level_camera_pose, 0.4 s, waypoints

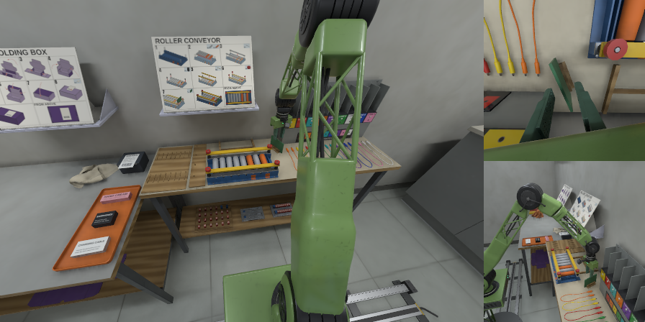R 218 539 816, 0 100 0, -91 0 -40, 36. Base. Camera 627, 0 66 75, 100 0 0
R554635454500600500409500460036 B500500500

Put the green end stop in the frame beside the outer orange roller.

R554635457500600500413500451036 B500501500
